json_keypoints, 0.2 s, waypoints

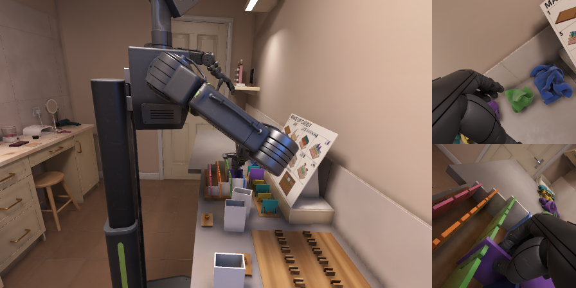R 360 67 90, 3 12 -99, 14 98 12, 0, tips 12 33 104, 19 45 105, 4 44 105, -9 35 47, -18 35 43. L 387 417 417, 0 0 -100, -100 0 0, 81, tips 13 10 103, 18 -89 104, 3 -89 105, -11 -90 102, -24 -88 86. Base. Camera 56 -761 497, 23 93 -30, 97 -23 4
{"right": {"points": [355.8, 52.8, 209.1, 358.2, 57.1, 88.8, 361.0, 76.7, 91.3], "thumb": [11.9, 33.1, 103.8], "index": [18.6, 44.6, 105.2], "middle": [4.3, 44.5, 105.0], "ring": [-8.8, 35.5, 47.2], "little": [-18.3, 34.6, 42.8]}, "left": {"points": [387.6, 417.2, 536.9, 337.2, 416.9, 417.0, 437.8, 417.0, 416.9], "thumb": [12.6, 10.3, 103.3], "index": [17.8, -89.0, 104.3], "middle": [3.3, -89.5, 105.3], "ring": [-10.6, -90.1, 102.1], "little": [-23.7, -87.8, 85.8]}, "base": [0.0, 0.0, 0.000]}

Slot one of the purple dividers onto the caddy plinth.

{"right": {"points": [356.2, 53.2, 201.6, 358.6, 57.3, 81.3, 361.4, 76.9, 83.7], "thumb": [16.3, 63.2, 87.7], "index": [16.0, 27.7, 96.4], "middle": [4.2, 29.1, 95.8], "ring": [-9.0, 35.6, 47.1], "little": [-17.9, 34.7, 42.6]}, "left": {"points": [387.9, 417.4, 536.9, 337.4, 417.0, 417.0, 438.0, 417.1, 416.8]}}
